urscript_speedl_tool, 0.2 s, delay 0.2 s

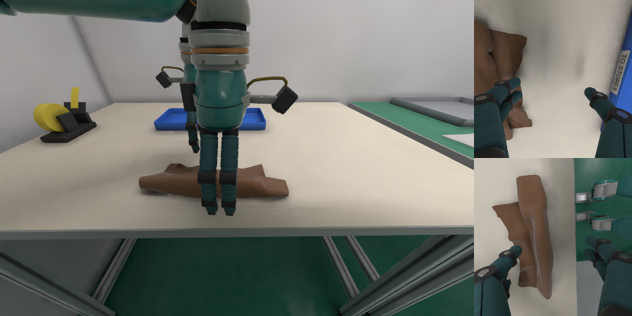R -17 162 190, 0 100 -2, -6 -2 -100, 99, tips 0 -59 146, 12 58 147, -12 58 147. L -73 165 348, -1 100 5, 5 -5 100, 100, tips 0 59 146, 12 -58 147, -12 -58 147. Base. Head 0 34. Camera 224, 0 56 83, 100 0 0

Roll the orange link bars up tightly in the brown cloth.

speedl(in_tool([-0.053, 0.000, 0.060, 0.00, 0.00, 0.00]), a=5) # right
rq_move(53) # right
set_thumb([0.000, 0.000, 0.000]) # right
set_index([0.000, 0.000, 0.000]) # right
set_middle([0.000, 0.000, 0.000]) # right
speedl(in_tool([-0.056, -0.014, 0.038, 0.00, 0.00, 0.00]), a=5) # left
rq_move(52) # left
set_thumb([0.000, 0.000, 0.000]) # left
set_index([0.000, 0.000, 0.000]) # left
set_middle([0.000, 0.000, 0.000]) # left
set_base([0.000, 0.000, 0.00])
set_head([0.00, 0.00])
